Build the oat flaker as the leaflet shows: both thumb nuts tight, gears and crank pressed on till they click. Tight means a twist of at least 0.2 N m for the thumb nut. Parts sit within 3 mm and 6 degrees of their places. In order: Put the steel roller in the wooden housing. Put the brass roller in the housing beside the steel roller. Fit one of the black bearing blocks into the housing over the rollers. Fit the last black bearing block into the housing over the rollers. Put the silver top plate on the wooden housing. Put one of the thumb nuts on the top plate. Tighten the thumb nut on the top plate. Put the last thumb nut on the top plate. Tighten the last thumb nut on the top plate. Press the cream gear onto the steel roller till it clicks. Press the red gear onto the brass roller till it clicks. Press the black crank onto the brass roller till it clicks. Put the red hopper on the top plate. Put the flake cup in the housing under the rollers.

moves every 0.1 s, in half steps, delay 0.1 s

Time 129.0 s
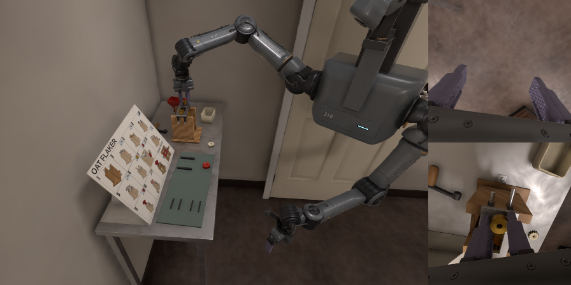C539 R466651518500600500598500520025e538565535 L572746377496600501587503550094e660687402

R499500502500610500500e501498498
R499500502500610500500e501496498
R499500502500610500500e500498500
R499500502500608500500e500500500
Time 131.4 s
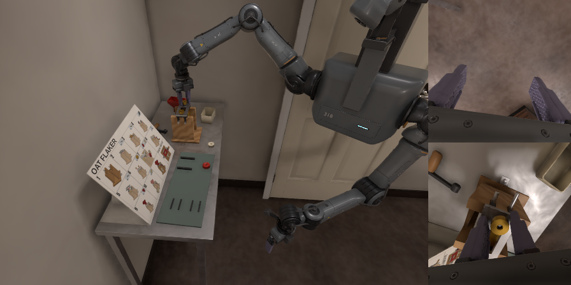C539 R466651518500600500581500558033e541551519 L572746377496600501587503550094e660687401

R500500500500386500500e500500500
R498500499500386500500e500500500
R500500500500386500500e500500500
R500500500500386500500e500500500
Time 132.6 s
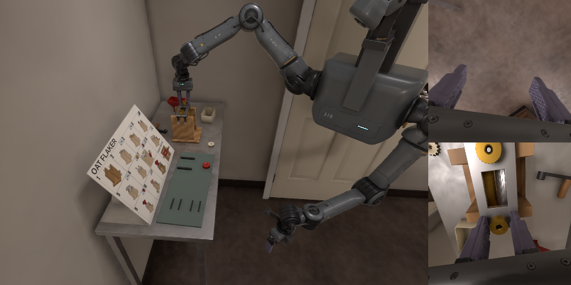C539 R466651518500600500401500490033e542551519 L572746377496600501587503550094e660687402

R502500501500394500487
R502500501500434500500
R500498500500476500500
R498500499
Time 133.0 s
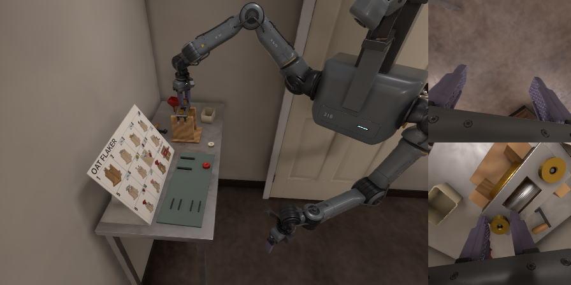C539 R466651518500600500432500427033e542549515 L572746377496600501587503550094e660687402

hold
hold
hold
hold
R500500500500548500500
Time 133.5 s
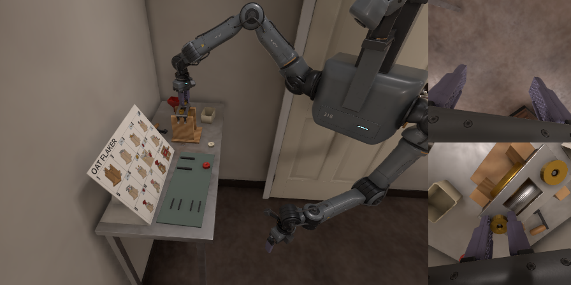C539 R466651518500600500433500426025e542549514 L572746377496600501587503550094e660687402

R500500500500596500500
R498500499500612500500
R498500499500612500500
R498500499500614500500
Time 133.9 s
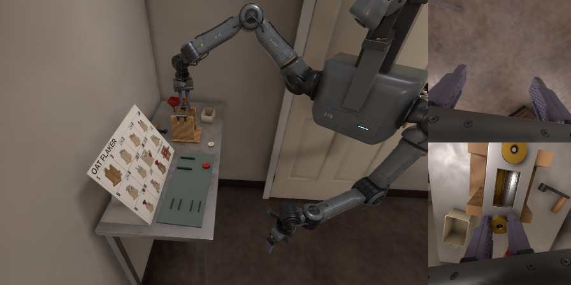C539 R466651518500600500401500484025e542551519 L572746377496600501587503550094e660687402

R498500499500614500500
R498500499500614500500
R498502499499614502500
R498502499499616502500
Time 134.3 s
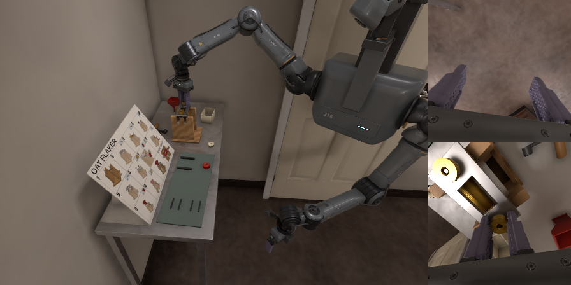C539 R466651518500600500424500565025e541555525 L572746377496600501587503550094e660687402

R498502499500614500500
R498502499500614500500
R497502501499614502500
R497502501499614502500
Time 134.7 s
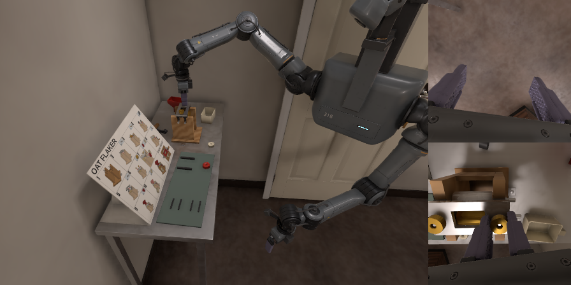C539 R466651518500600500501500600025e539561531 L572746377496600501587503550094e660687402

R497502501500616500500e494522517
R497502501500614500500e496508505
R497502501500614500500e499504502
R497502501500614500500e500502500
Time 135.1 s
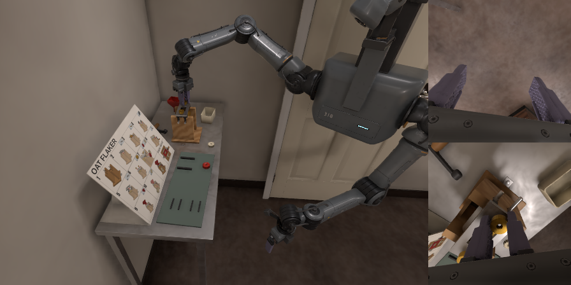C539 R466651518500600500577500563025e538565535 L572746377496600501587503550094e660687401

R497502501500614500500e500500500
R497502501500614500500e501498498
R499502502500616500500e500502500
R499502502500616500500e499504502
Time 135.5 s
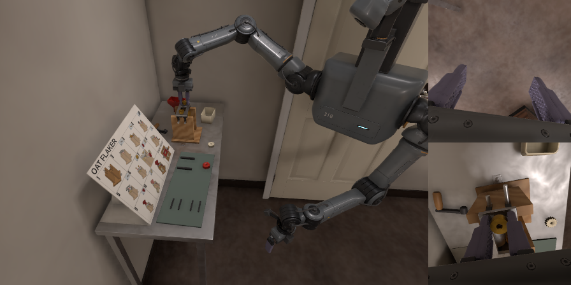C539 R466651518500600500598500482025e538565535 L572746377496600501587503550094e660687401

R499502502500614500500e498500499
R499502502500614500500e499496497
R499502502500614500500e498500499
R499502502500614500500e497504501
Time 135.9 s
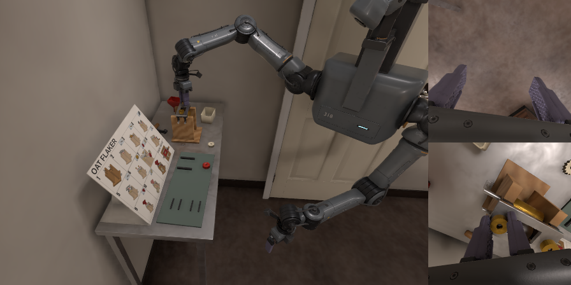C539 R466651518500600500549500413025e538565535 L572746377496600501587503550094e660687402

R499502502500606500510e499500497
R500502500500566500508
R500502500500524500500
R500500500500498500500
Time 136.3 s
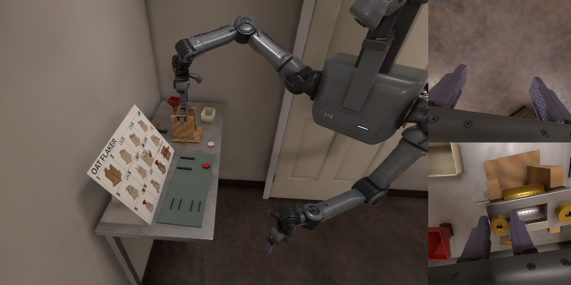C539 R466651518500600500489500401035e538566535 L572746377496600501587503550094e660687402

R500500500500480500500
R500500500500442500500e503480486
R500500500500406500500
R500498500500390500500
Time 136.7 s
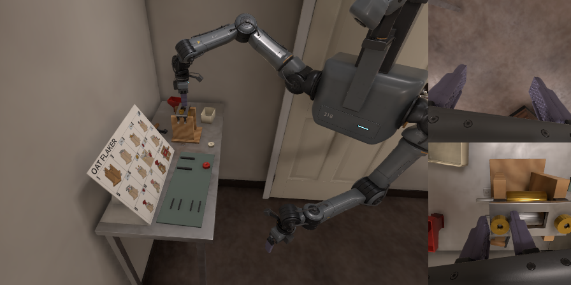C539 R466651518500600500520500402033e538564534 L572746377496600501587503550094e660687402

R500500500500386500500
R500500500500386500500e508470471
R500500500500386500500
R500500500500386500500
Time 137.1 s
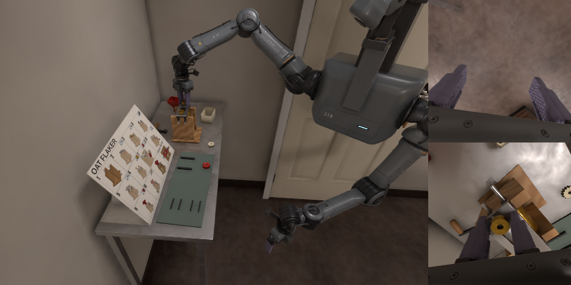C539 R466652518500600500587500451033e540558528 L572746377496600501587503550094e660687401

R500500500500386500500
R500500500500386500500
R500500500499386502500
R500500500499386502500e504488484
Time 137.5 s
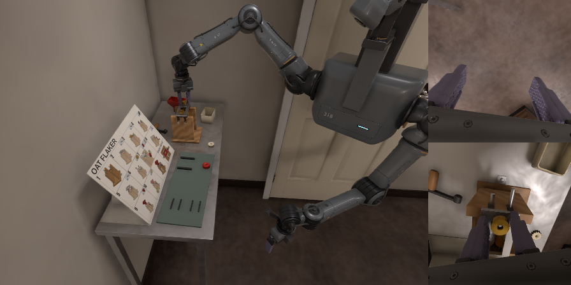C539 R466652518500600500593500536033e541553522 L572746377496600501587503550094e660687402

R500500500500386500500e501498498
R500500500500386500500e499502502
R500500500500386500500e501500498
R500498500500386500500e501498496
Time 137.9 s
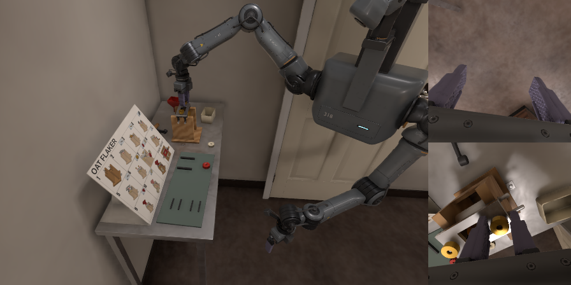C539 R466652518500600500533500595033e541551520 L572746377496600501587503550094e660687402

R500500500500386500500e500498500
R500500500500386500500e500500500
R500500500500386500500e501500498
R500500500500386500500e500500500
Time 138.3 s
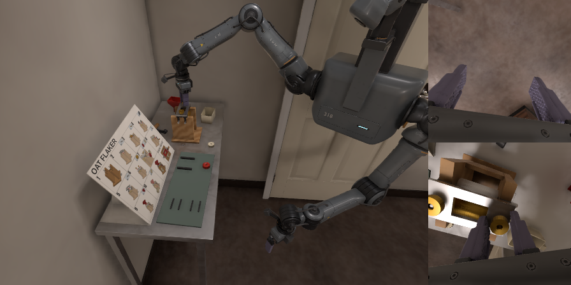C539 R466651518500600500449500586033e541551519 L572746377496600501587503550094e660687402

R500500500500386500500e500500500
R500500500500386500500e500500500
R500500500500386500500e500500500
R500500500500386500500e500500500
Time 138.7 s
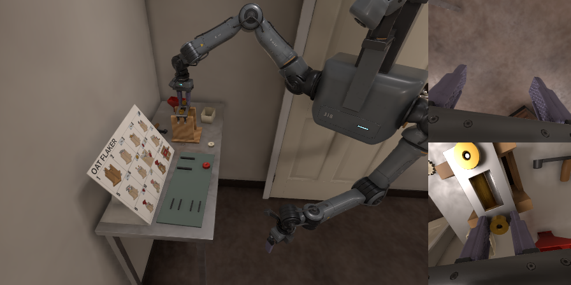C539 R466651518500600500401500516033e541551519 L572746377496600501587503550094e660687402

R500500500500386500500
R500500500500386500500
R500500500500394500487
R500500500500434500500
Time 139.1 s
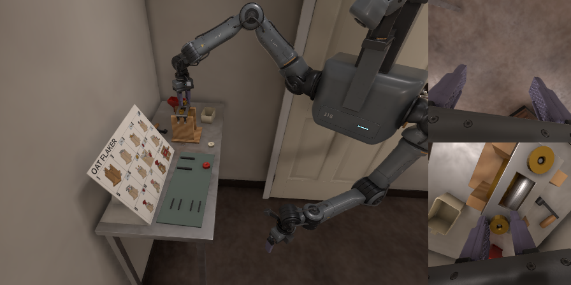C539 R466652518500600500424500435033e542550516 L572746377496600501587503550094e660687402

R500500500500476500500
hold
hold
hold
hold
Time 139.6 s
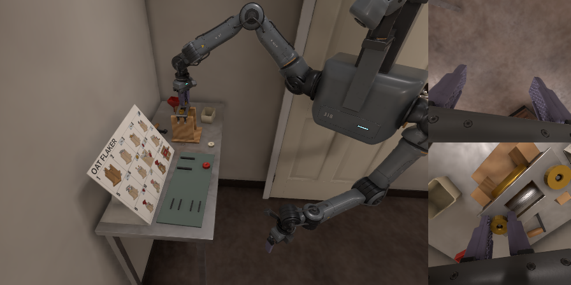C539 R466651518500600500438500421025e542549513 L572746377496600501587503550094e660687402

R498500499500548500500
R498500499500596500500
R498500499500612500500e498518542
R498500499500616500500
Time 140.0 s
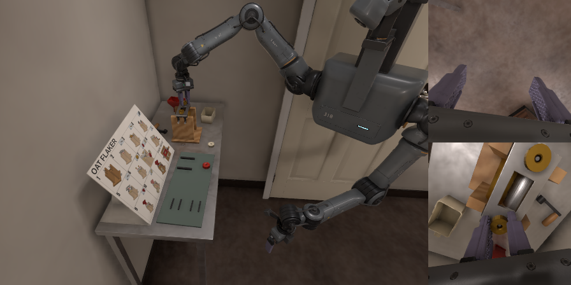C539 R466651518500600500410500457025e542550516 L572746377496600501587503550094e660687402

R498500499499616502500
R498500499499616502500
R498500499499616502500
R498500499499614502500
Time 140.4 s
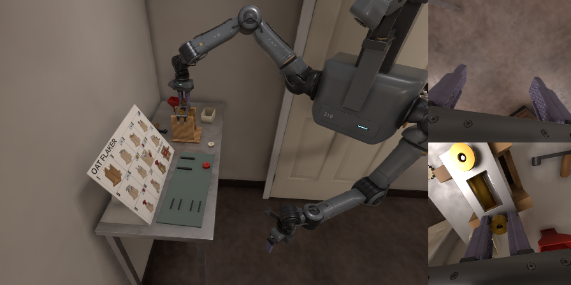C539 R466651518500600500410500543025e541554524 L572746377496600501587503550094e660687402

R498500499499614502500
R498500499500616500500
R498500499500616500500
R497500501499614502500
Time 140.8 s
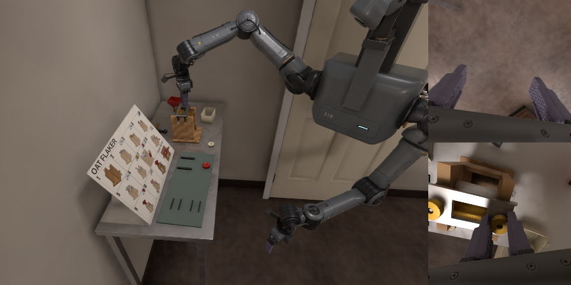C539 R466652518500600500475500597025e539560530 L572746377496600501587503550094e660687402

R497500501499614502500
R497500501499614502500e495520515
R497500501500616500500e498508506
R497502501500616500500e499506504
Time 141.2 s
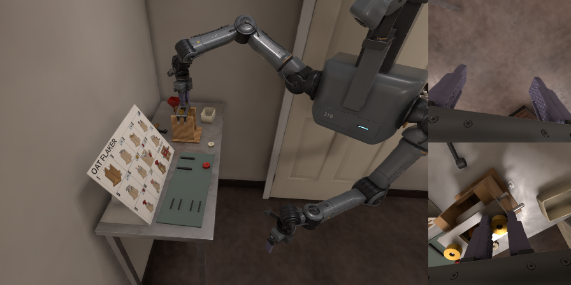C539 R466652518500600500558500581025e538565535 L572746377496600501587503550094e660687401

R497502501500614500500e501502503
R497502501500614500500e503498499
R497502501500616500500e501498498
R497502501500616500500e500502500
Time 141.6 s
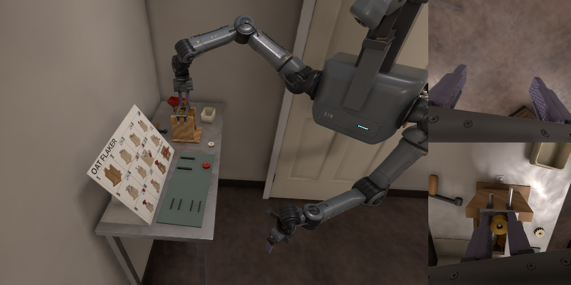C539 R466652518500600500600500507025e538566535 L572746377496600501587503550094e660687401

R499502502500616500500e499502502
R499502502500616500500e501498498
R499502502500614500500e501498498
R499502502500614500500e499504502
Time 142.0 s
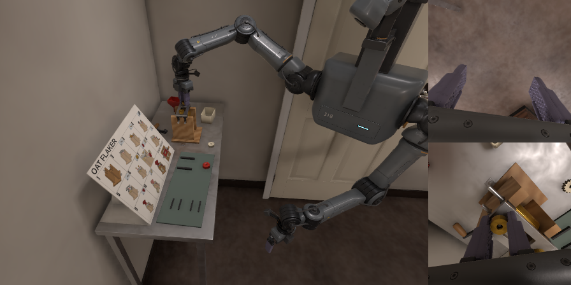C539 R466652518500600500569500428025e538566535 L572746377496600501587503550094e660687401

R499502502500616500500e497502501
R499502502500608500510e499494496
R499502502500566500508
R500502500500522500500
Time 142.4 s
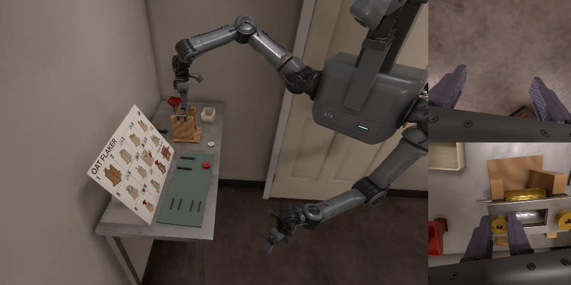C539 R466652518500600500496500400025e538565535 L572746377496600501587503550094e660687402

R498500499500498500500
R500500500500482500500
R500500500500442500500
R500500500500404500500e506472477
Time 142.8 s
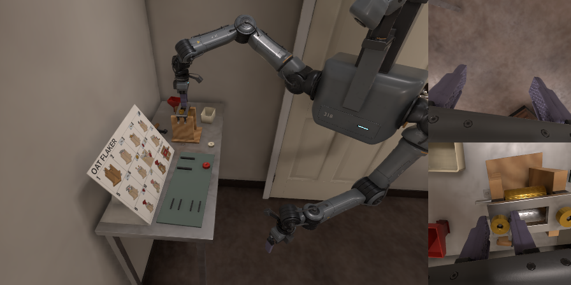C539 R466652518500600500503500400033e538565535 L572746377496600501587503550094e660687402

R500500500500388500500
R500500500500386500500
R500498500500386500500
R500500500500386500500
